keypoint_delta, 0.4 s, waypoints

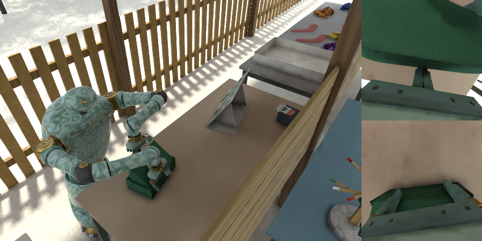R -122 1112 843, 20 98 9, -44 17 -88, 108. L -256 1079 961, 7 97 -22, -48 -16 -86, 0. Base. Camera 1178, -2 65 76, 100 3 0

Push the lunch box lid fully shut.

R500501501497500497500499506 L508521494529491480535492488 B500500500
